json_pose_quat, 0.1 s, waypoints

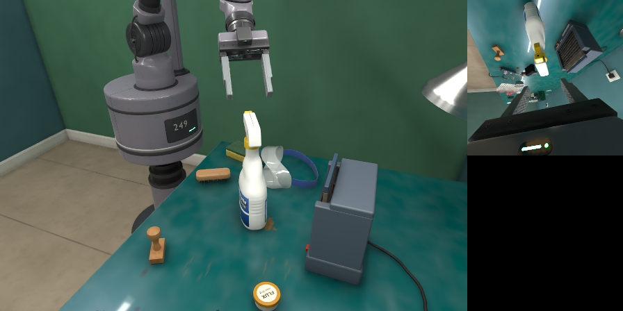R 586 -130 324, 57 -51 -64, 67 75 0, 75. Camera 1018 -638 556, -60 62 -51, 74 68 -4
{"arm": {"position": [0.586, -0.130, 0.324], "rotation": [0.396, 0.324, 0.846, -0.149], "gripper": 0.075}}

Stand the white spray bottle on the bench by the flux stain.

{"done": true}
